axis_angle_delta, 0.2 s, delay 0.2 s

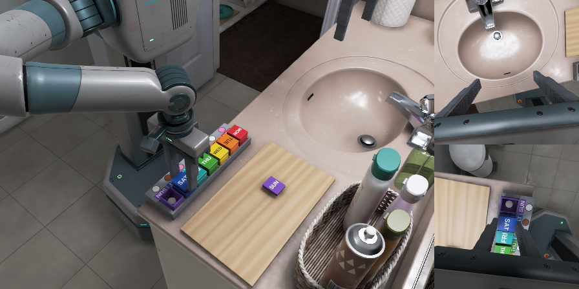R 496 -282 66, 0 0 -100, -99 -10 0, 43. L 550 282 243, 0 0 -100, 0 -100 0, 128. Camera 899 -579 726, -47 48 -74, 71 70 0

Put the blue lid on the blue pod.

right position: 0.0 0.1 -1.1; gripper: 3.7
left position: 0.0 0.0 0.0
